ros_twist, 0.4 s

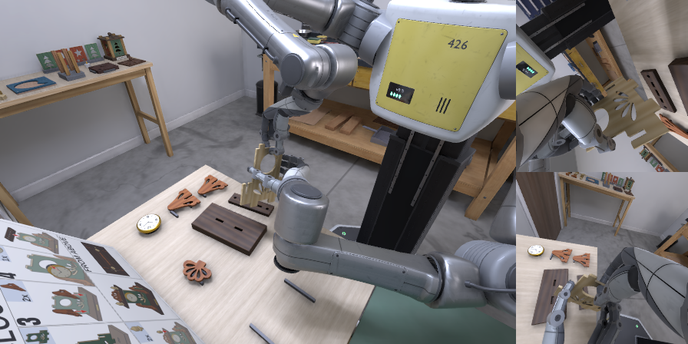R 476 -151 189, 30 9 -95, -13 -98 -13, 0, tips 19 44 122, 19 60 123, 7 47 72, -11 44 64. L 492 -139 149, 1 -99 -16, 96 -3 29, 84, tips 11 -1 134, 25 -101 135, 7 -101 136, -11 -101 131. Base. Camera 817 249 539, -47 -63 -61, -79 62 -2

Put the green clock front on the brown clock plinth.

right_twist: {linear: {x: 0.000, y: 0.000, z: 0.000}, angular: {x: 0.00, y: 0.00, z: 0.00}}
right_gripper: {position: 0.000}
right_thumb: {thumb_x: 0.000, thumb_y: 0.000, thumb_z: 0.000}
right_index: {index_x: 0.000, index_y: 0.000, index_z: 0.000}
right_middle: {middle_x: 0.000, middle_y: 0.003, middle_z: -0.007}
right_ring: {ring_x: 0.000, ring_y: 0.001, ring_z: -0.005}
left_twist: {linear: {x: 0.001, y: 0.001, z: 0.000}, angular: {x: 0.00, y: 0.00, z: 0.00}}
left_gripper: {position: 0.100}
left_thumb: {thumb_x: -0.004, thumb_y: 0.025, thumb_z: -0.001}
left_index: {index_x: 0.001, index_y: -0.023, index_z: 0.000}
left_middle: {middle_x: 0.000, middle_y: -0.023, middle_z: 0.000}
left_ring: {ring_x: 0.001, ring_y: -0.021, ring_z: 0.000}
cmd_vel: {linear: {x: 0.000, y: 0.000}, angular: {z: 0.000}}
